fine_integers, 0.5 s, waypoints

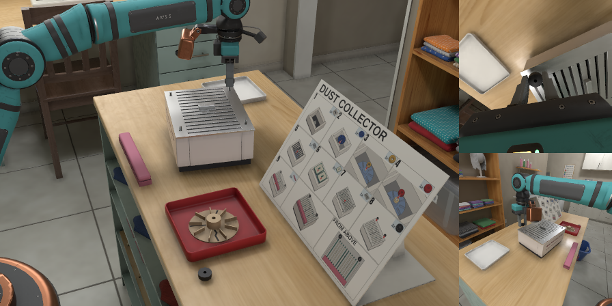R 832 -277 148, 0 0 -100, -70 -71 0, 27. Camera -144 -1240 775, 60 59 -54, 70 -71 1
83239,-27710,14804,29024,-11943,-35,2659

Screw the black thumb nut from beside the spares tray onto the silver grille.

83227,-27688,13711,28997,-11996,-75,45
